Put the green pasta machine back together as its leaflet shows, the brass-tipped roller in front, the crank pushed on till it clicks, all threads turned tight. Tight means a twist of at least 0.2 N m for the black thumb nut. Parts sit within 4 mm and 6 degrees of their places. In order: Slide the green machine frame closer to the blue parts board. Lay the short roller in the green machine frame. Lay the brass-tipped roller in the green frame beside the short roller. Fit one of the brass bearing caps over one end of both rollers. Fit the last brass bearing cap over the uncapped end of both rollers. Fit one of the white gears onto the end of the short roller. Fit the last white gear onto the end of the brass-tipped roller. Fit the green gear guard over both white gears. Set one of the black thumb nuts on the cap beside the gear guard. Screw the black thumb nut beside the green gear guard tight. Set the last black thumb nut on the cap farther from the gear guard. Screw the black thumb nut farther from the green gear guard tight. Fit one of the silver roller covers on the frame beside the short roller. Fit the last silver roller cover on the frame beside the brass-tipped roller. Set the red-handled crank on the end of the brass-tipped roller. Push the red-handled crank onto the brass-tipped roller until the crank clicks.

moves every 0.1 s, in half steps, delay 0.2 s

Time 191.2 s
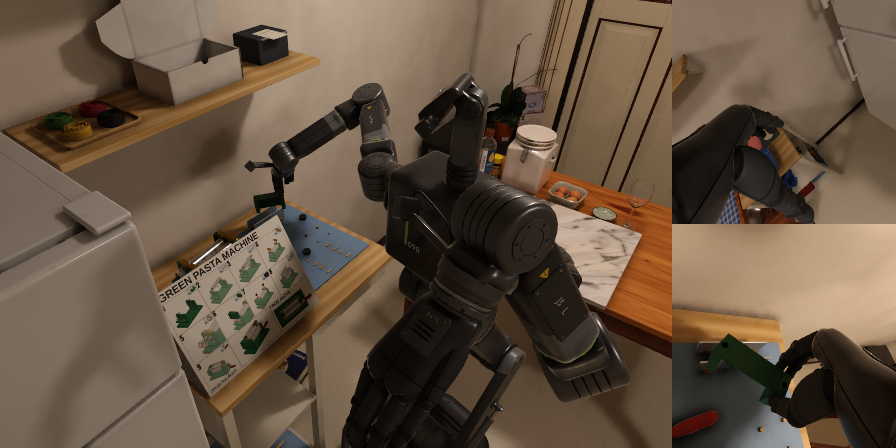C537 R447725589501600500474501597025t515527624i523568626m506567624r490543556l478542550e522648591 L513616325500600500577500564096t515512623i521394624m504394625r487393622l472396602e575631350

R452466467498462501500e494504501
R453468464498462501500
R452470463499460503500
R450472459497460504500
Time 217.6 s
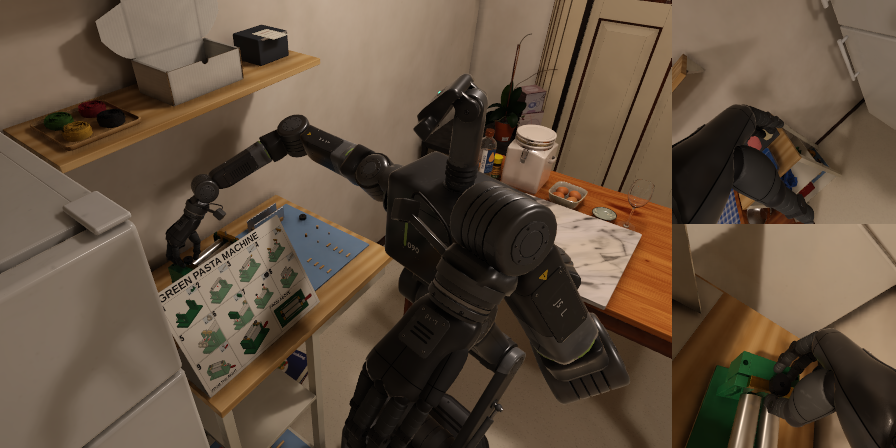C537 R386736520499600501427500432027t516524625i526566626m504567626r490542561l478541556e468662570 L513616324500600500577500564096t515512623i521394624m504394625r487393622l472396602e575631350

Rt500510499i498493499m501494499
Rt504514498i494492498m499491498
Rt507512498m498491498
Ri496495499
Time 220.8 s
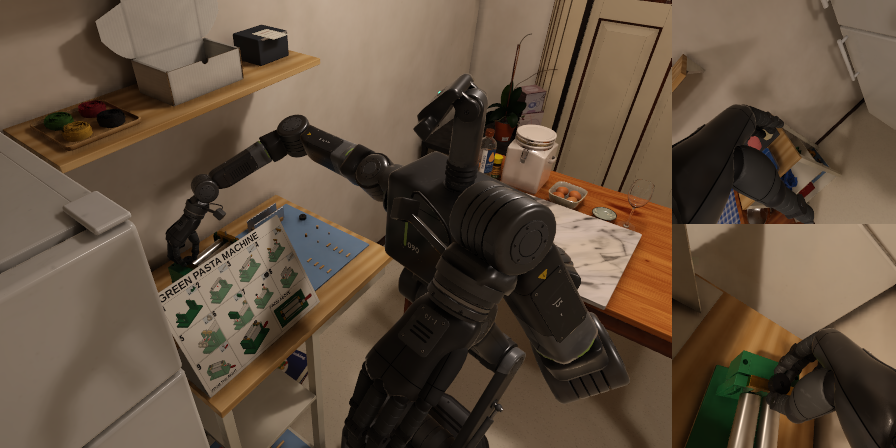C537 R385736520499600501427500432018t518529625i521564626m504560625r490541562l478541556e468662570 L513616325500600500577500564096t515512623i521394624m504394625r487393622l472396602e575631350

Rt503496500i501504500m496504500
Rt502496500i502503500m497505500
Rt497496500i505501500m501506500
Rt490497500i509497500m507506500
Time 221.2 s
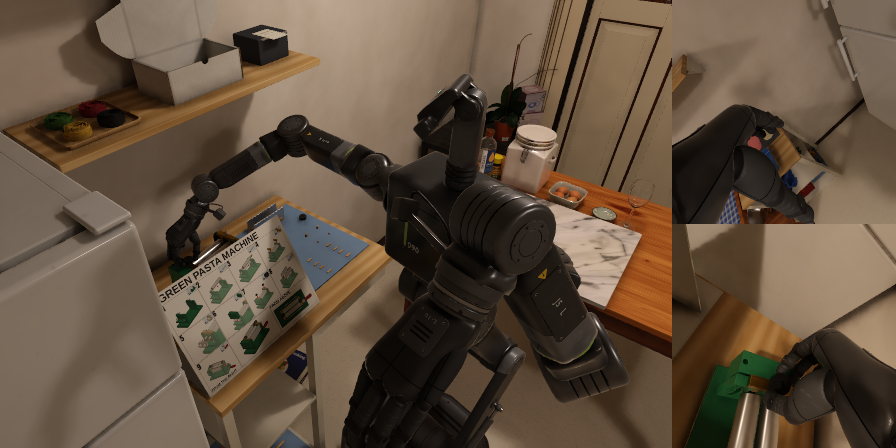C537 R385736520499600501427500432022t522527624i519567626m500561625r490541562l478541556e468662570 L513616325500600500577500564096t515512623i521394624m504394625r487393622l472396602e575631350

Rt486499500i511493500m512505500
Rt489502500i508492500m511503500
Rt495506500i502493500m506499500
Rt501511499i497493499m501494499
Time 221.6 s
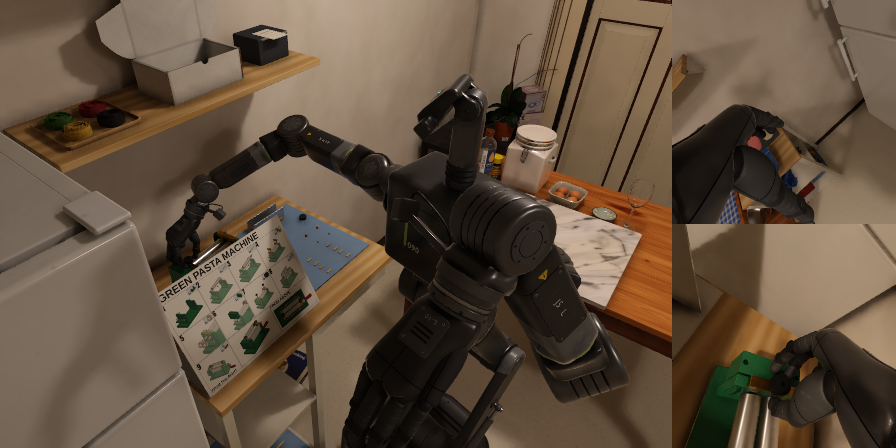C537 R386736520499600501427500432027t510524624i531563626m509568625r490541562l478541556e468662570 L513616325500600500577500564096t515512623i521394624m504394625r487393622l472396602e575631350

Rt504514498i494492498m498491499
Rt507512498i495495499m498492499
hold
Rt507511498i496496499m498493498
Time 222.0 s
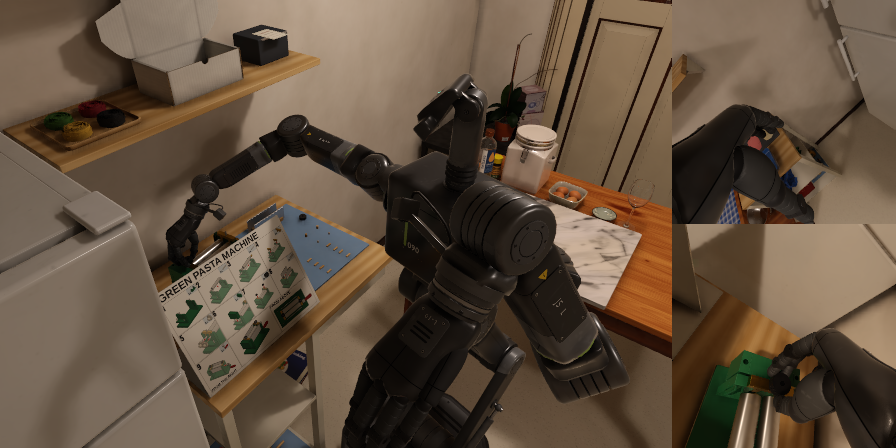C537 R386736520499600501427500432017t508530625i530558626m512565625r490541562l478541556e468662570 L513616325500600500577500564096t515512623i521394624m504394625r487393622l472396602e575631350

Rt508511497i495496498m497493498
Rt508512497i495497498m495493498
Rt508512497i494496498m495492498
Rt508513497i494496498m495492498
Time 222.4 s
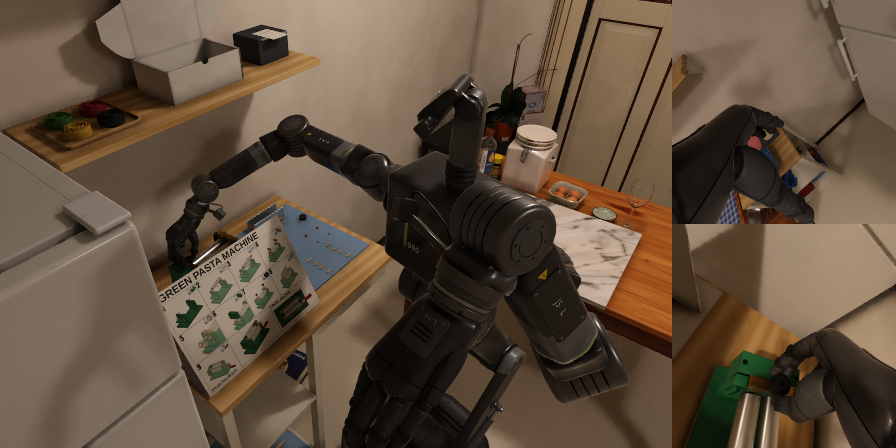C537 R385736520499600501427500432018t512529625i526561627m510563625r490541562l478541556e468662570 L513616325500600500577500564096t515512623i521394624m504394625r487393622l472396602e575631350

Ri495495498m497492498
Rt505514496i496494498m498493498
Rt503501499i498500499m498500500
Rt503498499i500503499m496503500
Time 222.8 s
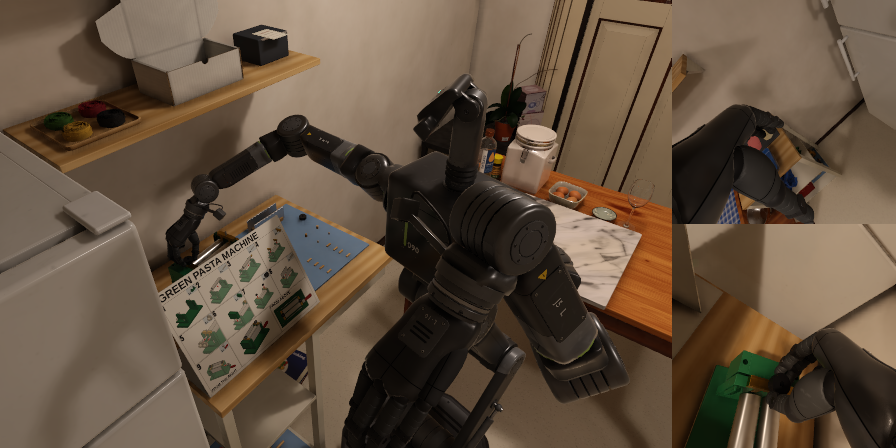C537 R385736520499600501427500432018t518529625i520564627m504560625r490541562l478541556e468662570 L513616325500600500577500564096t515512623i521394624m504394625r487393622l472396602e575631350

Rt503496500i501504500m496504500
Rt500497500i504502500m499505500
Rt494497500i508498500m505506500
Rt488498500i510494500m510506500
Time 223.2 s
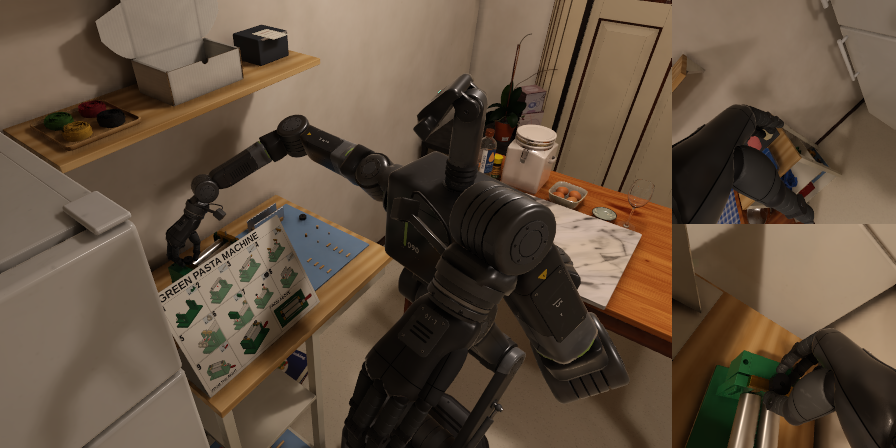C537 R386736520499600501427500432024t522526625i520568626m500563625r490541562l478541556e468662570 L513616325500600500577500564096t515512623i521394624m504394625r487393622l472396602e575631350

Rt487500500i509492500m512504500
Rt492503500i504493500m508500500
Rt498509499i499493499m503496499
Rt503514498i495493498m499492498
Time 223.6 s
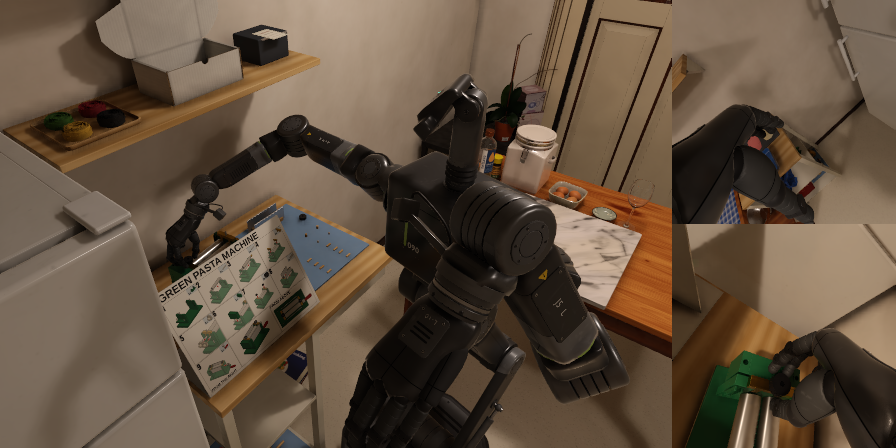C537 R385736520499600501427500432026t509524625i532561626m511569625r490541562l478541556e468662570 L513616325500600500577500564096t515512623i521394624m504394625r487393622l472396602e575631350

Rt504514497i495493498m498491498
Rt507511498i496495499
Ri496496499
Rt508511497i495497498m497493498
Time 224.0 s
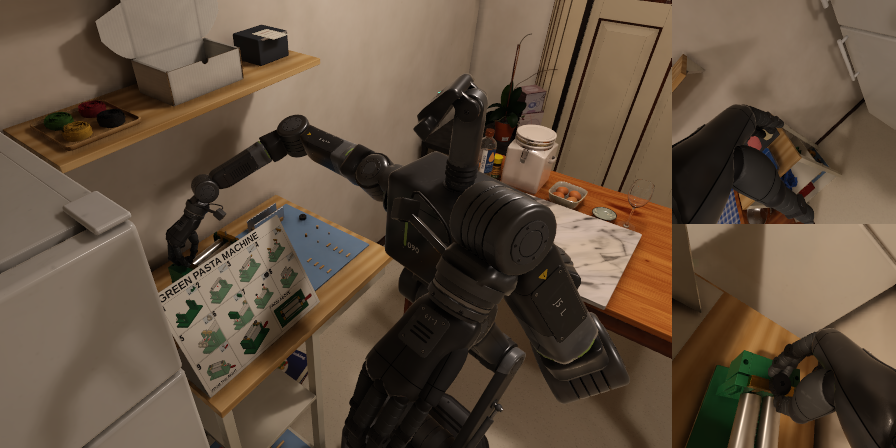C537 R386736520499600501427500432016t508530624i529558626m512564625r490541562l478541556e468662570 L513616325500600500577500564096t515512623i521394624m504394625r487393622l472396602e575631350

Rt508511497i495497498m496493498
Rt509512497i494497498m495492498
Ri494496498m495492498
Rt507513497i495495498m496492498
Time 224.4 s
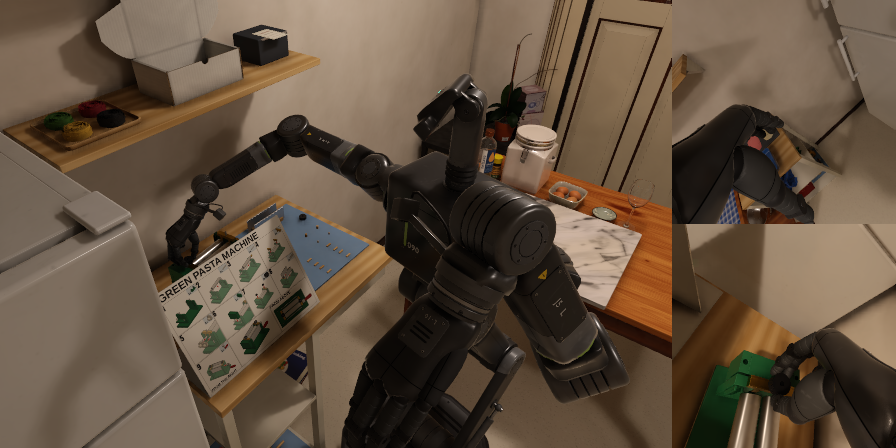C537 R385736520499600501427500432018t512529625i526561626m509563625r490541562l478541556e468662570 L513616325500600500577500564096t515512623i521394624m504394625r487393622l472396602e575631350

Ri496495498m497492498
Rt504514496i497494498
Rt504499500i499502500m497502501
Rt504496500i501504500m496504501
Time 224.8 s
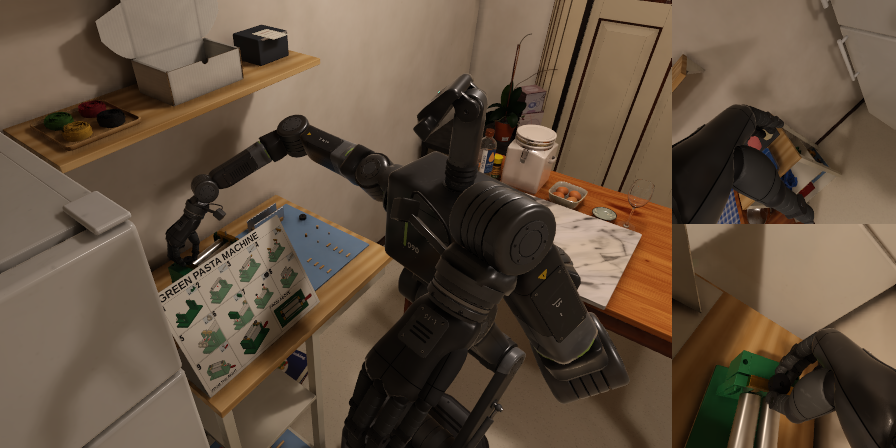C537 R385736520499600501427500432018t519529625i520564626m503559625r490541562l478541556e468662570 L513616325500600500577500564096t515512623i521394624m504394625r487393622l472396602e575631350

Rt501496500i503503500m497505500
Rt496496500i506500500m502506500
Rt489498500i509496500m508506500
Rt487500500i510493500m512505500
